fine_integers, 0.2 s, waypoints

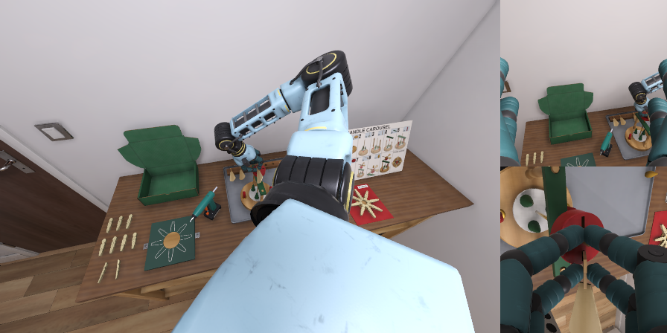R 283 -491 271, -29 -41 -86, -67 -56 49, 0, tips 19 -6 130, 19 7 130, -19 9 131, -19 -7 131. L 349 135 830, 47 -88 -7, -88 -47 -1, 112, tips 19 66 131, 19 -66 131, -19 -66 131, -19 66 131. Base. Head -63 49. Camera 89 -70 798, 30 -58 -76, -89 -46 0
28258,-49063,27138,23942,-10644,-1411,0,1867,-625,13004,1857,692,13006,-1857,898,13085,-1857,-683,13071,34914,13469,82975,16276,-9784,15210,11170,1857,6611,13104,1857,-6614,13101,-1857,-6614,13101,-1857,6614,13101,0,0,0,-10910,8575

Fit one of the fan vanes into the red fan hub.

28010,-49414,27199,25106,-11190,-541,49,1868,-487,12964,1857,383,12866,-1857,535,12923,-1857,-257,12915,34924,13451,82972,16276,-9772,15202,11170,1857,6612,13103,1857,-6616,13100,-1857,-6616,13100,-1857,6616,13100,5,6,4,-10908,8574
